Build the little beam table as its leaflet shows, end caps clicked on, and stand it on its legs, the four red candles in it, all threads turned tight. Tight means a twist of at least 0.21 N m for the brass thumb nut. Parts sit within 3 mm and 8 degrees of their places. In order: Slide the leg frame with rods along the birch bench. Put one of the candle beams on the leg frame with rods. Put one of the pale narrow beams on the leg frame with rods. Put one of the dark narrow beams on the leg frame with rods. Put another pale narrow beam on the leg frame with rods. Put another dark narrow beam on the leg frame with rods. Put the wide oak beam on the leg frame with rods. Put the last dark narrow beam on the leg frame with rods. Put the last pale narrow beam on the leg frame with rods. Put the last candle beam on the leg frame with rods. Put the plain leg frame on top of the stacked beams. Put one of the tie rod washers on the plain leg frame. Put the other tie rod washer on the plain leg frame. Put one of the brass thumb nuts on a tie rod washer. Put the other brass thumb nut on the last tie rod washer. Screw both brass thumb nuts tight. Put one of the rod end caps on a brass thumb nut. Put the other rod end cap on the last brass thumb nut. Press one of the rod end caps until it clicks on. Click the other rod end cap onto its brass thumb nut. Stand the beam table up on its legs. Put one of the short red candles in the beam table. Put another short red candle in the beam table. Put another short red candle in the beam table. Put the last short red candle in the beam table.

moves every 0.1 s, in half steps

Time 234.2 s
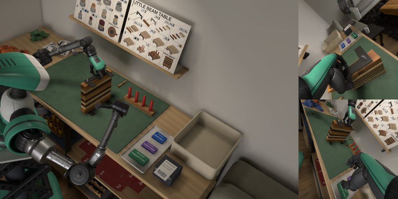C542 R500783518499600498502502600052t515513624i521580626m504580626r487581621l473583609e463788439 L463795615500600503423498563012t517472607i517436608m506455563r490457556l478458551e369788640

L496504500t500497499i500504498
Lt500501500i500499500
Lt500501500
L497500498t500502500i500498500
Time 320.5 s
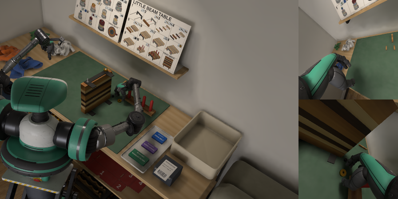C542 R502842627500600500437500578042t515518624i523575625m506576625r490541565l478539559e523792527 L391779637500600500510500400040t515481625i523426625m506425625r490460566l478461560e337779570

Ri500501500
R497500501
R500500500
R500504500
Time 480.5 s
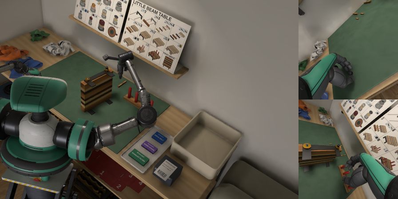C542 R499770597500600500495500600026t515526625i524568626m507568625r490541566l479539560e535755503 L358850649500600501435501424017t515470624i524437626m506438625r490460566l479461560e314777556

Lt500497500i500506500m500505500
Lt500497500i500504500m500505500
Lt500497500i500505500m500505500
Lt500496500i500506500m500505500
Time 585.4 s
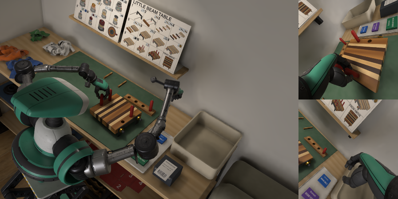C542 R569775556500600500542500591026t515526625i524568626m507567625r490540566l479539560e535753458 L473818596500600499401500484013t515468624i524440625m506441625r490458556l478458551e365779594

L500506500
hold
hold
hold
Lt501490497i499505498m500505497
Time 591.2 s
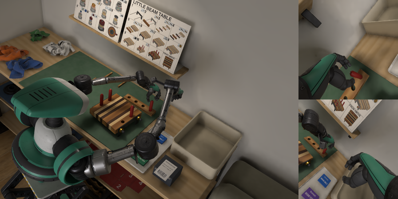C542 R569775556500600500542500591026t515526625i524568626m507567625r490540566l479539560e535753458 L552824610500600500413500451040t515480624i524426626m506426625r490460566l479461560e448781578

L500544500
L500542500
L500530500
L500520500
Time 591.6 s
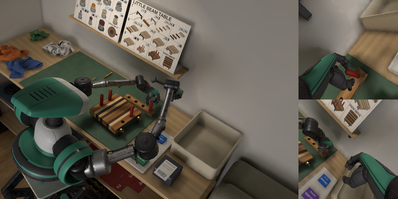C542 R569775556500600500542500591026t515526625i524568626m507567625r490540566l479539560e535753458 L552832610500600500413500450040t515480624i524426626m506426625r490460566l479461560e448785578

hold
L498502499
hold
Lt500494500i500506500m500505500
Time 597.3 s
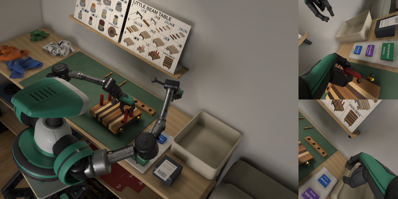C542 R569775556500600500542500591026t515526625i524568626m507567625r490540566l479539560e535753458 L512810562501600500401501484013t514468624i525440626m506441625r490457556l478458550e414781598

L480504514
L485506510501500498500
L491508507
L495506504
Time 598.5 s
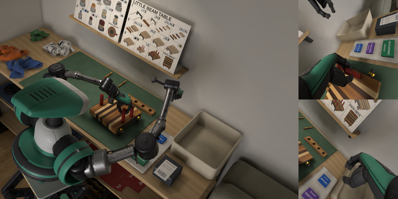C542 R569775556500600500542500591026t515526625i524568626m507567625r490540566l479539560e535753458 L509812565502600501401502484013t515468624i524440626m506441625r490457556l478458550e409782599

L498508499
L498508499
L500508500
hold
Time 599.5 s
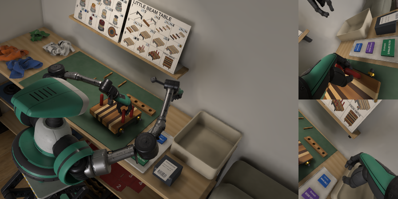C542 R569775556500600500542500591026t515526625i524568626m507567625r490540566l479539560e535753458 L509815565503600501401503484013t515468624i524440626m506441625r490457556l478458550e409783599

L500514500
L500516500
L500516500
L500512500
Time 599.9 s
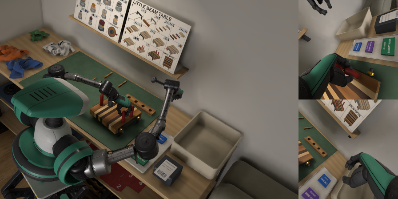C542 R569775556500600500542500591026t515526625i524568626m507567625r490540566l479539560e535753458 L509818565503600501401503484013t515468624i524440626m506441625r490457556l478458550e408785599

L501506498
hold
L500502500t503485495i498512496
Lt503483494i498513495
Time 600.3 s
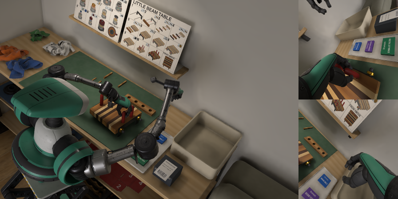C542 R569775556500600500542500591026t515526625i524568626m507567625r490540566l479539560e535753458 L509819565503600501401503484013t515468624i524440626m506441625r490457556l478458550e408785599

Lt503481493m500506497
Lt503480493i497514495
Lt501490498i498507498m500503499
Lt500500501i499500500m500500501
Lt500501500i500499500m500499500
Lt500501500i500498500m500498500
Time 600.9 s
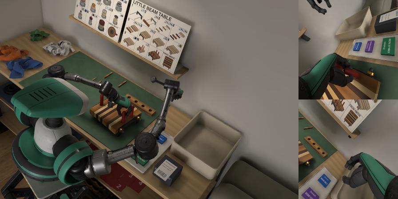C542 R569775556500600500542500591026t515526625i524568626m507567625r490540566l479539560e535753458 L509819565503600501401503484015t514470625i524439626m506440626r490457556l478458550e408785599

Lt500502499i500498499m500497499
Lt500502500i500497500m500497500
Lt501507499i500492499m500493500r500501504l501502502
Lt501504500i500494500l500502505
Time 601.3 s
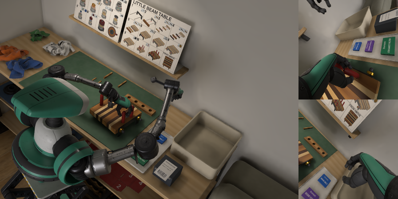C542 R569775556500600500542500591026t515526625i524568626m507567625r490540566l479539560e535753458 L509819565503600501401503484022t514473624i524435626m506436625r490457556l478459551e408785599

Lr500502507l500501504
Ll500501506
Li499500500r500500504
Lr500500502l501501504
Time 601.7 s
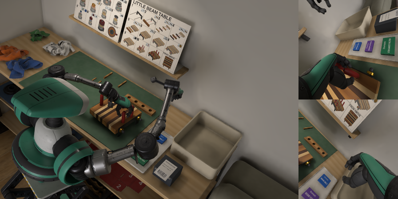C542 R569775556500600500542500591026t515526625i524568626m507567625r490540566l479539560e535753458 L509819565503600501401503484029t515475624i524431626m506432625r490459563l478461557e408785599

Lr500500502
hold
Lr500500502
L500498500
L498484499
L498466499t500502500i500497500m500497500e504480500
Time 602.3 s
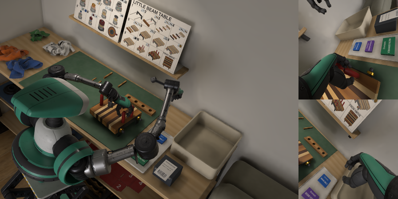C542 R569775556500600500542500591026t515526625i524568626m507567625r490540566l479539560e535753458 L509818565503600501401503484029t515475624i523431625m506432625r490459566l479461559e408785599

L499434497t500508500i500492500m500491500e509466501
L501408498t500513500i500487500m500486500
L500386500499500502500t500517500i500484500m500483500
L500382500498500503500t500518500i500482500m500482500
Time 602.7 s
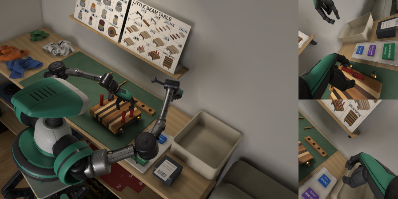C542 R569775556500600500542500591026t515526625i524568626m507567625r490540566l479539560e535753458 L509802565503600501401503484053t515487625i523419626m506419625r490459566l479461559e411777599

L498392499t500514500
L498412499501500503500
L498440499501500503500e516468493
L500462500e508476495
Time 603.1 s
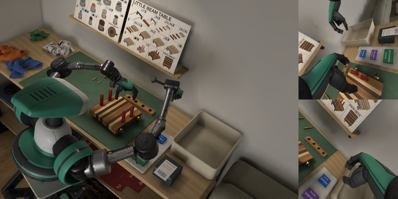C542 R569775556500600500542500591026t515526625i524568626m507567625r490540566l479539560e535753458 L509784565501600501401501484080t515501624i523406626m506406625r490459566l479461559e415770598

L500482500
hold
hold
hold
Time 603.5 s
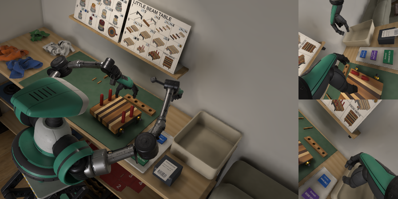C542 R569775556500600500542500591026t515526625i524568626m507567625r490540566l479539560e535753458 L509781565500600500401500484080t515501624i523406626m506406625r490459566l479461559e416768597

hold
hold
hold
hold
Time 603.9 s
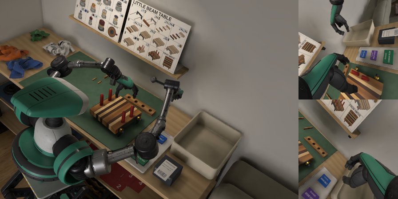C542 R569775556500600500542500591026t515526625i524568626m507567625r490540566l479539560e535753458 L509781565500600500401500484080t515501624i523406626m506406625r490459566l479461559e416768597

hold
hold
hold
hold
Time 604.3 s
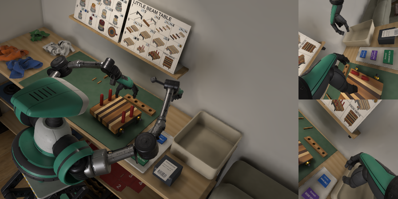C542 R569775556500600500542500591026t515526625i524568626m507567625r490540566l479539560e535753458 L509781565500600500401500484080t515501624i523406626m506406625r490459566l479461559e416768597

done
